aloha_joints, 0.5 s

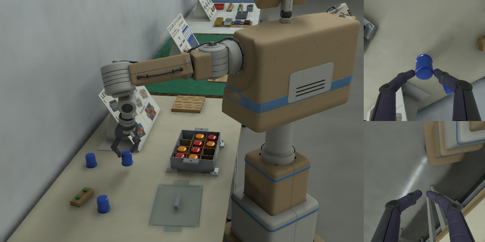R joints 89 54 -122 128 -63 -20 82, 249 -321 96, 0 1 -100, 21 98 1, 8, tips 0 -13 146, 0 12 146. L joints 87 80 -116 109 -51 -17 28, 321 487 97, 22 3 -97, -7 100 1, 38, tips 0 27 146, 0 -27 146. Torso joints 596. Base. Camera -983 955 933, 78 -43 -46, -50 -86 -4
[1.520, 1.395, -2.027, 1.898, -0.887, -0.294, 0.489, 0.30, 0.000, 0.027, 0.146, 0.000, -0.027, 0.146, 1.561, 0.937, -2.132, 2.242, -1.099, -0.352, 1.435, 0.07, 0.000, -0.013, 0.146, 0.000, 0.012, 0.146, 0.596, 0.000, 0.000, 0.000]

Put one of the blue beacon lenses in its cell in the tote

[1.580, 1.028, -2.047, 2.214, -1.117, -0.525, 1.192, 0.18, 0.000, 0.025, 0.145, 0.000, -0.025, 0.147, 1.566, 0.939, -2.131, 2.247, -1.102, -0.350, 1.439, 0.07, 0.000, -0.013, 0.146, 0.000, 0.012, 0.147, 0.594, 0.000, 0.000, 0.000]
